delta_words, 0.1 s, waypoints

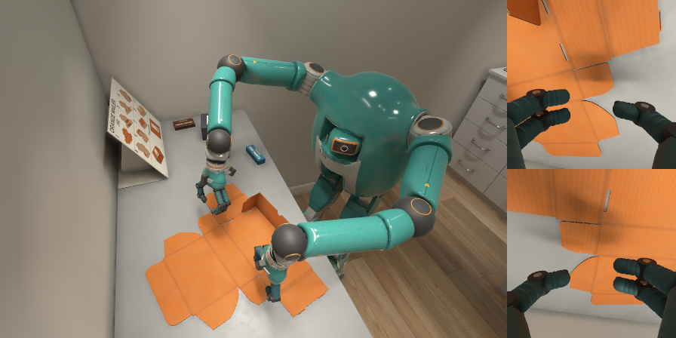R -131 735 616, -17 96 -24, 70 -5 -71, 45, tips 0 -31 130, 12 30 131, -12 31 131. L 41 738 374, -17 97 16, 24 19 -95, 44, tips 0 31 129, 12 -30 130, -12 -30 130. Base. Camera 831, 1 68 74, 100 -2 0

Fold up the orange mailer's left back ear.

R near 1 ccw 1 open 1t500500500i500500500m500501500 L right 1 tipaway 0 open 1t500500501i500500500m500500500 B501500500
